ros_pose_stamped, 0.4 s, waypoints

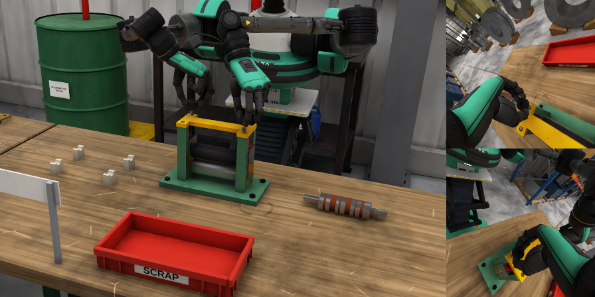R 514 -76 211, -1 1 -100, -48 88 1, 23, tips 15 29 124, 24 66 125, 6 66 125, -10 43 56, -22 42 51. L 572 80 210, -1 1 -100, -63 -78 0, 22, tips 16 -28 124, 24 -65 125, 6 -66 125, -10 -42 56, -22 -42 51. Base. Camera 1677 408 637, -87 -30 -40, -34 94 3
right_pose: {position: {x: 0.5140, y: -0.0759, z: 0.2111}, orientation: {x: 0.248, y: -0.969, z: -0.005, w: 0.003}}
right_gripper: {position: 0.0226}
right_thumb: {thumb_x: 0.0153, thumb_y: 0.0285, thumb_z: 0.1237}
right_index: {index_x: 0.0237, index_y: 0.0664, index_z: 0.1253}
right_middle: {middle_x: 0.0063, middle_y: 0.0658, middle_z: 0.1248}
right_ring: {ring_x: -0.0100, ring_y: 0.0425, ring_z: 0.0559}
right_little: {little_x: -0.0220, little_y: 0.0415, little_z: 0.0507}
left_pose: {position: {x: 0.5721, y: 0.0799, z: 0.2104}, orientation: {x: -0.943, y: 0.334, z: 0.005, w: 0.004}}
left_gripper: {position: 0.0221}
left_thumb: {thumb_x: 0.0157, thumb_y: -0.0284, thumb_z: 0.1236}
left_index: {index_x: 0.0240, index_y: -0.0655, index_z: 0.1252}
left_middle: {middle_x: 0.0064, middle_y: -0.0656, middle_z: 0.1249}
left_ring: {ring_x: -0.0104, ring_y: -0.0419, ring_z: 0.0562}
left_little: {little_x: -0.0218, little_y: -0.0416, little_z: 0.0510}
base: {forward: 0.0000, left: 0.0000, turn_left: 0.000}

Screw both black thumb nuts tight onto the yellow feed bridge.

right_pose: {position: {x: 0.5148, y: -0.0761, z: 0.2078}, orientation: {x: 0.253, y: -0.967, z: -0.004, w: -0.001}}
right_gripper: {position: 0.0080}
right_thumb: {thumb_x: 0.0163, thumb_y: 0.0442, thumb_z: 0.1188}
right_index: {index_x: 0.0228, index_y: 0.0561, index_z: 0.1222}
right_middle: {middle_x: 0.0060, middle_y: 0.0580, middle_z: 0.1217}
right_ring: {ring_x: -0.0101, ring_y: 0.0427, ring_z: 0.0557}
right_little: {little_x: -0.0214, little_y: 0.0417, little_z: 0.0514}
left_pose: {position: {x: 0.5729, y: 0.0801, z: 0.2086}, orientation: {x: -0.944, y: 0.330, z: 0.004, w: 0.001}}
left_gripper: {position: 0.0075}
left_thumb: {thumb_x: 0.0165, thumb_y: -0.0437, thumb_z: 0.1194}
left_index: {index_x: 0.0227, index_y: -0.0571, index_z: 0.1230}
left_middle: {middle_x: 0.0060, middle_y: -0.0586, middle_z: 0.1225}
left_ring: {ring_x: -0.0102, ring_y: -0.0417, ring_z: 0.0564}
left_little: {little_x: -0.0214, little_y: -0.0416, little_z: 0.0509}
